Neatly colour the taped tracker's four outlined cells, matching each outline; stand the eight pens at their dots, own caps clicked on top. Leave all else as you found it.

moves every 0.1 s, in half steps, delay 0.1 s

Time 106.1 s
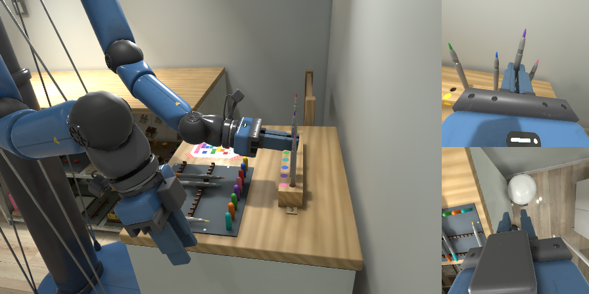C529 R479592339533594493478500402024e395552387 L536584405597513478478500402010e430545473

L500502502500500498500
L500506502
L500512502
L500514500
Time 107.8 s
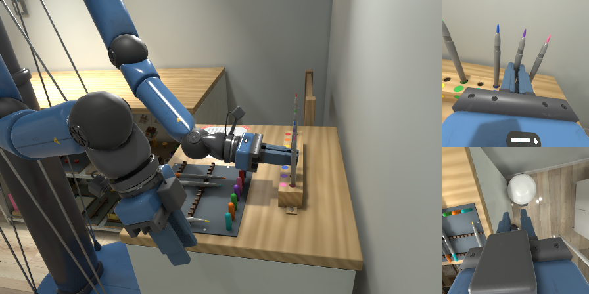C529 R479592339533594493478500402024e395552387 L536594405597512478478500402010e435541467

hold
hold
L500498500
hold
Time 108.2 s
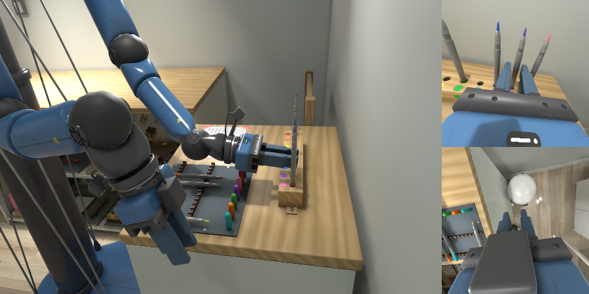C529 R479592339533594493478500402024e395552387 L536594405597512478478500402022e436541467

hold
hold
L492498502500500502500
L483496506501500504500
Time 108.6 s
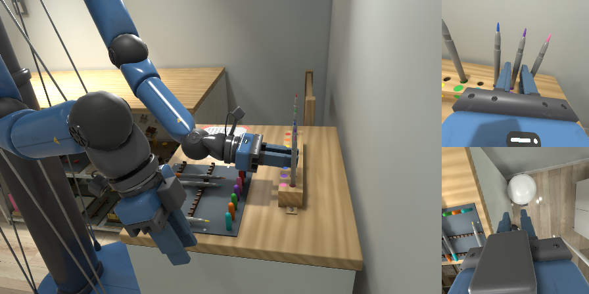C529 R479592339533594493478500402024e395552387 L536594405597512478478500402022e436541467

L467494509503500512500
L456492512505500521500
L448490514506500527500
L445490512507500529500
